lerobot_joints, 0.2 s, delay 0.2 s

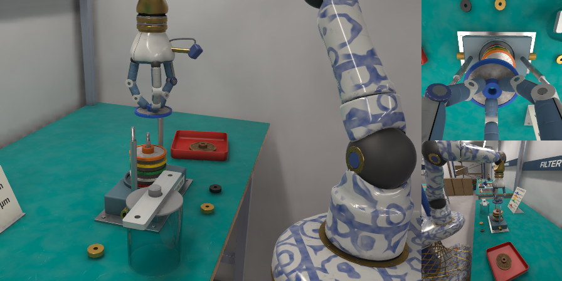R joints 75 33 73 86 -31 85 -45, 466 -202 225, -1 0 -100, 72 69 -1, 21, tips 0 -18 146, 16 10 146, -17 9 146. Torso joints 421. Base. Camera 393 639 475, -6 -93 -36, -100 4 5
{"j1.pos": 74.7, "j2.pos": 32.6, "j3.pos": 72.6, "j4.pos": 86.2, "j5.pos": -31.2, "j6.pos": 84.7, "j7.pos": -45.2, "grip.pos": 15, "thumb_x.pos": 0.0, "thumb_y.pos": -17.8, "thumb_z.pos": 145.9, "index_x.pos": 16.2, "index_y.pos": 9.7, "index_z.pos": 145.9, "middle_x.pos": -16.8, "middle_y.pos": 9.1, "middle_z.pos": 145.8, "t1.pos": 421.1, "forward.pos": 0.0, "left.pos": 0.0, "turn_left.pos": 0.0}

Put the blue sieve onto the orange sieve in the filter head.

{"j1.pos": 71.9, "j2.pos": 34.3, "j3.pos": 70.4, "j4.pos": 89.3, "j5.pos": -32.7, "j6.pos": 79.9, "j7.pos": -42.2, "grip.pos": 4, "thumb_x.pos": 0.0, "thumb_y.pos": -10.5, "thumb_z.pos": 142.7, "index_x.pos": 7.3, "index_y.pos": 4.0, "index_z.pos": 141.7, "middle_x.pos": -7.2, "middle_y.pos": 3.7, "middle_z.pos": 141.2, "t1.pos": 421.2, "forward.pos": -0.1, "left.pos": 0.0, "turn_left.pos": 0.0}
